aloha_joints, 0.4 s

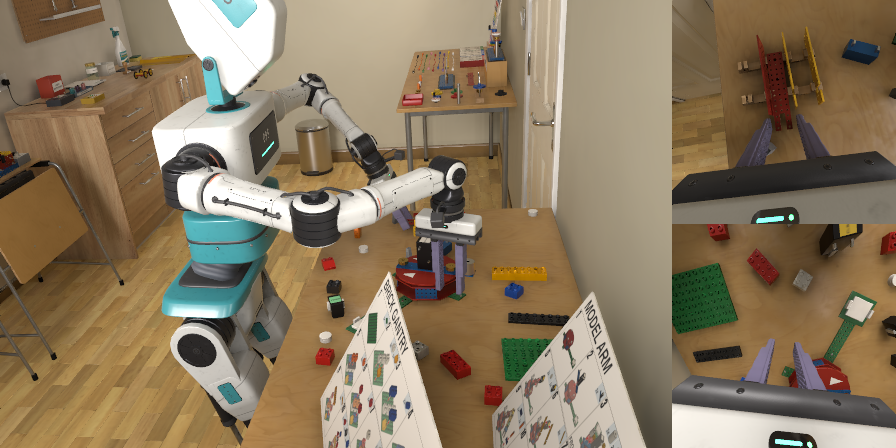R joints 83 26 -85 72 -96 90 157, 559 -156 899, 0 0 -100, -93 36 0, 35. L joints 90 78 -119 125 -131 53 61, 425 337 820, 41 -1 -91, -4 -100 -1, 46. Torso joints 364. Base. Camera 588 -1322 1607, -20 88 -42, 98 17 -10
[1.567, 1.359, -2.070, 2.190, -2.289, 0.926, 1.062, 0.36, 1.457, 0.450, -1.479, 1.257, -1.681, 1.579, 2.741, 0.27, 0.364, 0.000, 0.000, 0.000]

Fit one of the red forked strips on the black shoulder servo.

[1.564, 1.359, -2.070, 2.192, -2.298, 0.926, 1.067, 0.06, 1.456, 0.450, -1.479, 1.257, -1.681, 1.579, 2.741, 0.27, 0.364, 0.000, 0.000, 0.000]
